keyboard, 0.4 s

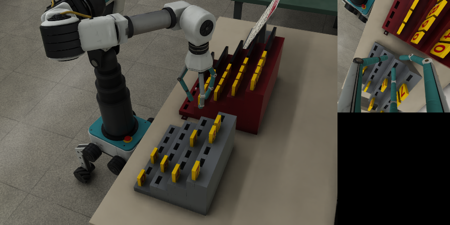R 59 819 899, 1 100 0, 92 -1 -39, 40, tips 0 -27 200, 23 13 199, -23 13 199. Base. Camera 1772, -4 70 72, 100 5 0

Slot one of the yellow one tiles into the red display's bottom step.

> a14 r8 s83
